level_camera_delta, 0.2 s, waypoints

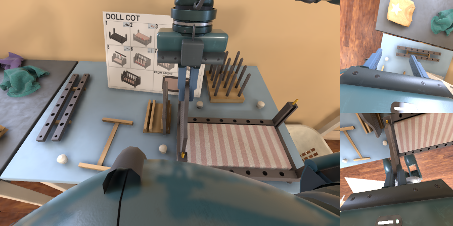R 34 236 234, -1 97 -25, 100 0 -4, 8. L -412 203 228, -38 93 2, 4 -1 100, 75. Base. Head -12 52. Camera 503, 0 79 61, 100 0 0

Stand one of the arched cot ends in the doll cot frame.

R500528500500500501493 L500500500500500500500 B499500500 E501498
